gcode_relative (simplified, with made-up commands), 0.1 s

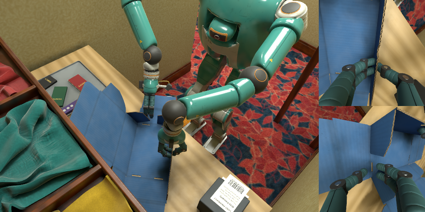R 582 -8 809, 40 31 -86, 68 53 51, 19, tips 0 -19 146, 12 18 147, -12 17 147. L 671 179 825, 0 0 -100, -62 79 0, 0, tips 0 15 143, 12 2 144, -12 1 144. Base. Camera 1060 456 1669, -48 -41 -77, -67 74 2

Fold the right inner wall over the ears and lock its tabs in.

T1 G91 G1 X0.0 Y0.0 Z0.0 A0.0 B0.0 C0.0 S19.1
